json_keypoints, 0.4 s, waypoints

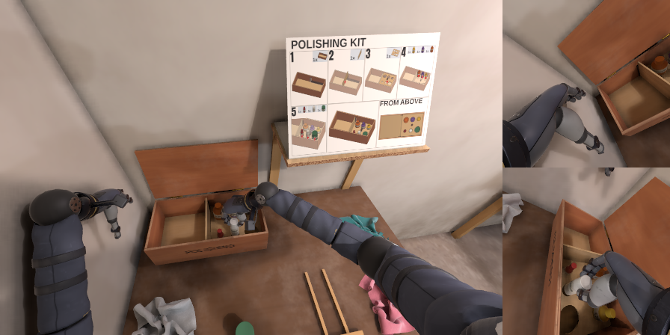R 540 -18 138, 2 3 -100, 47 88 3, 22, tips 15 27 124, 24 64 125, 6 65 125, -10 43 56, -22 42 51. L 529 306 278, 0 0 -100, -100 0 0, 96, tips 15 12 123, 21 -106 124, 4 -106 125, -13 -107 122, -28 -104 102. Base. Head -10 44. Camera 131 -13 809, 71 -12 -70, -17 -99 0
{"right": {"points": [538.5, -21.4, 257.6, 530.4, -36.5, 136.9, 550.4, 0.9, 138.4], "thumb": [14.8, 27.0, 124.3], "index": [24.0, 64.1, 125.4], "middle": [6.2, 64.6, 124.9], "ring": [-10.0, 43.2, 55.8], "little": [-22.0, 42.0, 50.6]}, "left": {"points": [528.8, 306.2, 397.8, 470.7, 306.2, 277.9, 586.7, 306.2, 277.8], "thumb": [15.0, 12.0, 123.1], "index": [21.1, -105.7, 124.2], "middle": [4.0, -106.2, 125.3], "ring": [-12.6, -106.9, 121.5], "little": [-28.1, -104.4, 102.2]}, "base": [0.0, 0.0, 0.000], "head": [-0.166, 0.770]}

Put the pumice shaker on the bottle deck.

{"right": {"points": [542.5, -19.2, 252.1, 534.8, -29.0, 132.0, 547.8, -4.8, 132.3], "thumb": [17.1, 44.4, 119.2], "index": [22.1, 52.5, 121.7], "middle": [6.0, 58.3, 122.1], "ring": [-10.2, 43.5, 55.7], "little": [-21.6, 42.0, 50.5]}, "left": {"points": [528.5, 306.1, 398.0, 470.5, 306.1, 278.0, 586.5, 306.1, 277.9]}, "base": [0.1, 0.0, 0.000]}
